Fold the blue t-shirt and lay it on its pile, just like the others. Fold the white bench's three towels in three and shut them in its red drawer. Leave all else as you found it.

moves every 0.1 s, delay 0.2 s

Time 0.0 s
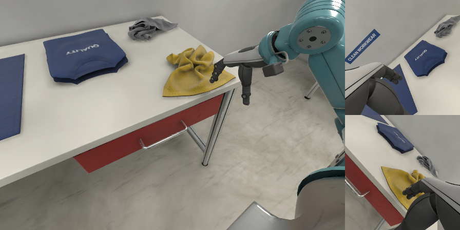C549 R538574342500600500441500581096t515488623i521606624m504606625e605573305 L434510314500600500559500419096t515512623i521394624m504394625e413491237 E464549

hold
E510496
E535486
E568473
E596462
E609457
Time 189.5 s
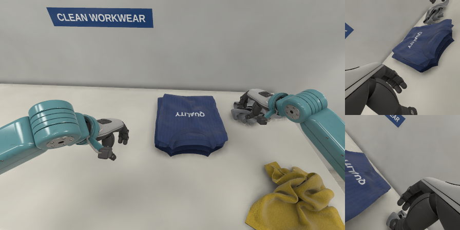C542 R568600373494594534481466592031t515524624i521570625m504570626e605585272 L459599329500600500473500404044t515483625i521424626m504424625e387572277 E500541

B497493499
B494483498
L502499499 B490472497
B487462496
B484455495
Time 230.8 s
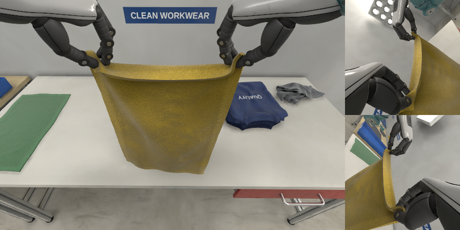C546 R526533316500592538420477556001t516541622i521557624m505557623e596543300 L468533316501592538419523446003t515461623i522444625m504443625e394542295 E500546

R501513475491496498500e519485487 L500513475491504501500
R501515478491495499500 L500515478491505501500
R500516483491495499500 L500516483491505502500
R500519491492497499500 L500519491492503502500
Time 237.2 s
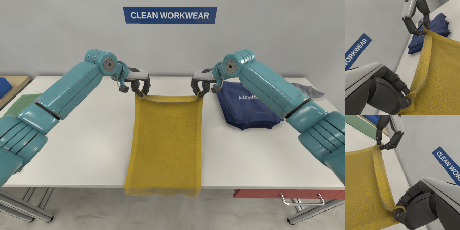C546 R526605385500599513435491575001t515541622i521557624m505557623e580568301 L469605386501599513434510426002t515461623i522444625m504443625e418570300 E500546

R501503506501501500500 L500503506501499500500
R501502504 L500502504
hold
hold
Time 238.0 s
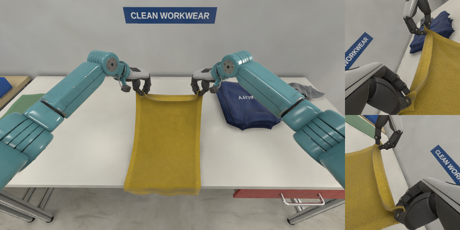C546 R527606388501599514436489576001t515541622i521557624m505557623e578567301 L469606389501599514435511425002t515461623i522444625m504443625e421569301 E500546

hold
hold
hold
R500500500
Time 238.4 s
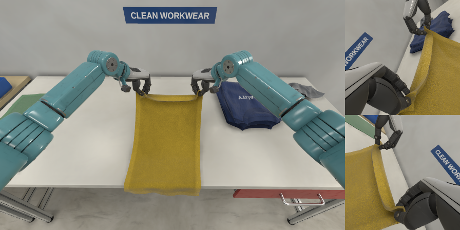C546 R526606388501599514436489576001t515541622i521557624m505557623e578567301 L469606389501599514435511425002t515461623i522444625m504443625e421569301 E500546

hold
hold
hold
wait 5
R499500502 L499501501501499500500
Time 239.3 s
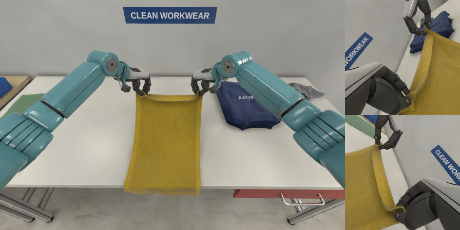C546 R526606388501599514436489576001t515541622i521557624m505557623e578567301 L469606389501599514435511425002t515461623i522444625m504443625e421569301 E500546

R498501503501501501500 L498501503502499500500
R497502505503502501500 L496502505503498500500
R496503506504502500500 L496502507503498500500
R495503508505502500500 L495503508505498499500
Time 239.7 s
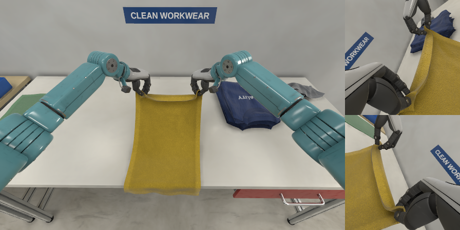C546 R526606389500599515437488577001t515541622i521557624m505557623e577568301 L468606389501599516435512425002t515461623i522444625m504443625e421570301 E500546

R494503510506503500500 L494503510506497499500
R494504510506503501500 L493504510506497499500
R494503510506503501500 L494503510506497500500
R495503509505502501500 L494503509505498500500
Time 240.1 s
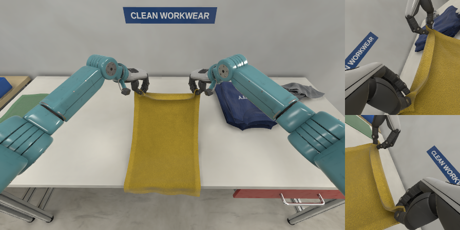C546 R524608393500597523440482578001t515541622i521557624m505557623e574569302 L466607393501597523439519423002t515461623i522444625m504443625e420571300 E500546

R495503507504502500500 L495502507504498499500
R497502505503502500500 L497502505503498499500
R498501504503501500500 L498501504503499500500
L499501503
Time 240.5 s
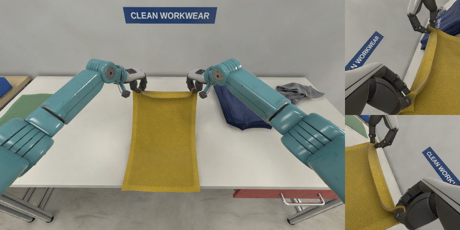C546 R522609396500596528442477578001t515541622i521557624m505557623e572570302 L464608397501596529441523423002t515461623i522444625m504443625e420572299 E500546

R500501501
hold
hold
hold
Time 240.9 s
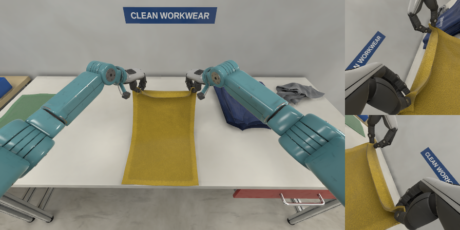C546 R521609397500595531443475578001t515541622i521557624m505557623e571570302 L463609398501595531441526423002t515461623i522444625m504443625e421572299 E500546

hold
hold
hold
hold
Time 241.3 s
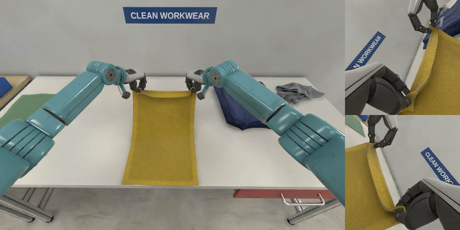C546 R521609397500595531443475578001t515541622i521557624m505557623e571570302 L463609398501595531441526423002t515460623i522444625m504443625e421572299 E500546

hold
hold
hold
hold
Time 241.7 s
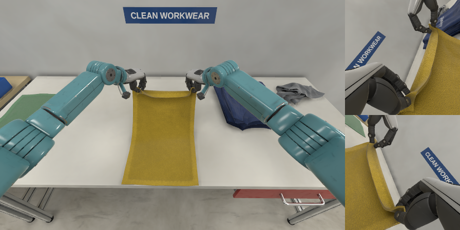C546 R521609397500595531443475578001t515541622i521557624m505557623e571570302 L463609398501595531441525423002t515460623i522444625m504443625e421572299 E500546

R499502501 L499502501
R499504502 L499504502
R498506503499500500500 L498506503499499500500
R498506503 L498506503
R498506503 L498506503499500500500
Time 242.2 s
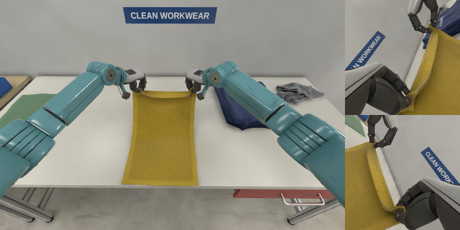C546 R521610398500595531443475578001t515541622i521557624m505557623e570570302 L463610398501595531441525423002t515461623i522444625m504443625e421572300 E500546

R498506503499500500500 L498506503
R498507503 L498507503
R498508503 L498508503499500500500
R498509503499501500500 L498508503
